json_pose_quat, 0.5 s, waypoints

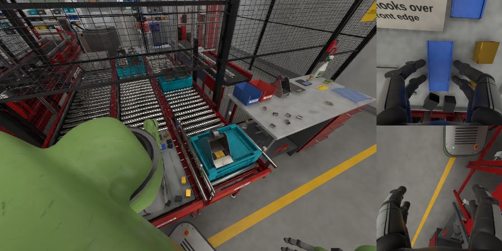R 354 -291 171, 0 0 -100, 0 100 0, 126, tips 18 -74 147, 18 74 147, -18 74 147, -18 -74 147. L 335 609 21, -1 0 -100, 40 92 0, 55, tips 19 35 146, 18 -35 146, -18 -35 146, -18 36 146. Base. Head 43 46. Camera 91 57 844, 51 47 -72, 68 -73 0
{"right": {"position": [0.354, -0.291, 0.171], "rotation": [0.001, 0.000, -1.000, 0.000], "gripper": 0.126, "thumb": [0.018, -0.074, 0.147], "index": [0.018, 0.074, 0.147], "middle": [-0.018, 0.074, 0.147], "ring": [-0.018, -0.074, 0.147]}, "left": {"position": [0.335, 0.609, 0.021], "rotation": [0.003, -0.206, -0.979, 0.001], "gripper": 0.055, "thumb": [0.019, 0.035, 0.146], "index": [0.018, -0.035, 0.146], "middle": [-0.018, -0.035, 0.146], "ring": [-0.018, 0.036, 0.146]}, "base": [0.000, 0.000, 0.000], "head": [0.750, 0.799]}

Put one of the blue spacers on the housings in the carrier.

{"left": {"position": [0.335, 0.609, 0.018], "rotation": [0.002, -0.206, -0.979, 0.000], "gripper": 0.046, "thumb": [0.019, 0.030, 0.146], "index": [0.018, -0.030, 0.146], "middle": [-0.018, -0.030, 0.146], "ring": [-0.018, 0.028, 0.146]}}
